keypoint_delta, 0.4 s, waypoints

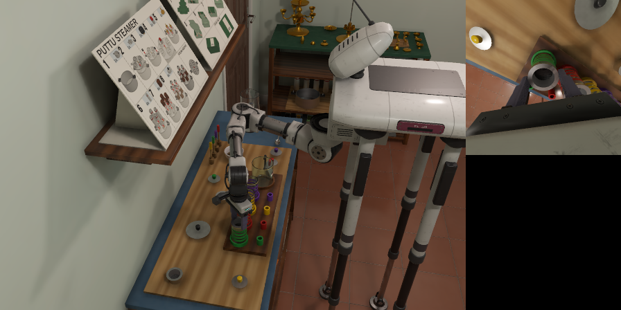R -4 1193 1169, 0 100 0, -53 0 85, 58. Base. Camera 2113, -1 60 80, 100 2 0

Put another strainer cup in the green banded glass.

R499500501513500480492502514 B500500500
